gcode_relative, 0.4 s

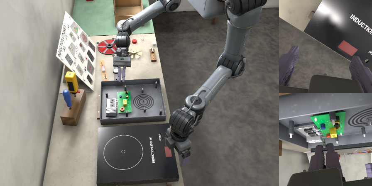R 360 -129 877, 27 72 -64, -95 29 -7, 8. L 280 400 935, 0 0 -100, 17 -98 0, 94. Base. Camera 595 901 1900, -21 -65 -73, -95 31 0

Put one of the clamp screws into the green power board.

T1 G91 G1 X63.0 Y71.8 Z-0.7 A11.1 B-0.7 C-20.3 S7.2
